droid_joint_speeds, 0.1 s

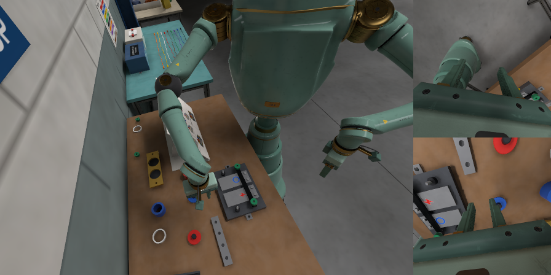R joints 72 27 -99 63 105 -78 31, 525 -216 105, 0 0 -100, 50 -87 0, 29. L joints 54 53 -82 118 90 -98 153, 337 225 142, -1 0 -100, 84 -54 0, 66. Torso joints 511. Base. Camera 802 -66 806, -61 -23 -76, -24 97 -10

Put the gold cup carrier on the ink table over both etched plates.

[-0.07, 0.41, 0.15, -0.04, 0.04, 0.01, -0.48, 0.74, 0.00, 0.00, 0.00, 0.00, 0.00, 0.01, -0.01, 0.40, 0.000, 0.000, 0.000, 0.00]
